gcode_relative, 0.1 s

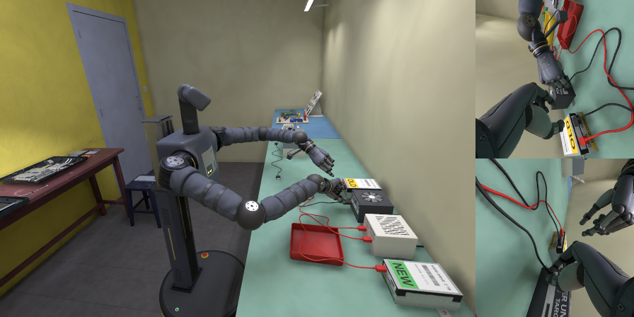R 704 43 49, 72 9 -69, -3 99 10, 2, tips 16 33 125, 17 54 126, 6 46 62, -10 43 56, -22 42 51. L 657 159 121, 70 5 -72, -18 98 -11, 17, tips 15 -25 124, 15 -69 126, 6 -43 74, -10 -40 66, -21 -39 59. Base. Camera 525 -930 627, -26 89 -37, 96 26 -6

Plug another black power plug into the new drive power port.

T1 G91 G1 X2.0 Y-0.4 Z0.1 A0.0 B0.0 C0.0 S0.1
T2 G91 G1 X0.0 Y0.0 Z0.0 A0.0 B0.0 C0.0 S16.3
